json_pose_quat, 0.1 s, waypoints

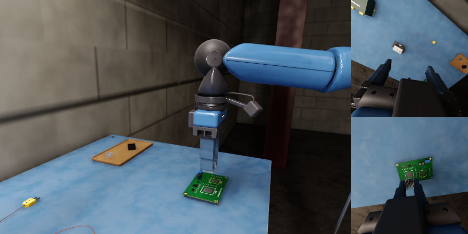R 304 -230 79, -1 0 -100, -36 -93 0, 24. L 638 -2 308, 0 0 -100, 0 -100 0, 94. Base. Camera 360 241 294, 4 -97 -23, -100 -4 1
{"right": {"position": [0.304, -0.230, 0.079], "rotation": [0.002, 0.984, -0.181, -0.003], "gripper": 0.024}, "left": {"position": [0.638, -0.002, 0.308], "rotation": [0.000, 1.000, 0.001, 0.000], "gripper": 0.094}, "base": [0.000, 0.000, 0.000]}

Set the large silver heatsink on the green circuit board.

{"right": {"position": [0.304, -0.230, 0.043], "rotation": [0.002, 0.984, -0.180, -0.003], "gripper": 0.020}, "base": [0.001, 0.000, 0.000]}
